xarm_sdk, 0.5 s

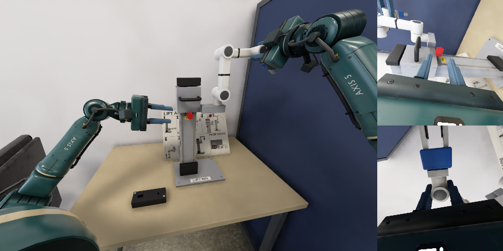R 659 61 554, 80 61 0, -26 34 -90, 33. L 461 308 345, 73 -66 -18, -11 14 -98, 36. Base. Head 28 22. Camera 111 43 482, 82 43 -38, 46 -89 0
right.set_servo_cartesian([658.7, 60.7, 553.5, -90.3, 25.2, -52.9])
right.set_gripper_position(258)
left.set_servo_cartesian([461.2, 308.4, 345.5, -100.1, 2.0, -132.5])
left.set_gripper_position(280)
base.move(0.0, 0.0, 0.0)
head.move(27.5, 22.3)

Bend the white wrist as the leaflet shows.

right.set_servo_cartesian([659.0, 62.3, 549.3, -90.2, 47.2, -52.6])
right.set_gripper_position(0)
left.set_servo_cartesian([461.6, 308.3, 345.3, -100.2, 2.0, -132.5])
base.move(0.1, 0.0, 0.0)
head.move(27.4, 22.3)
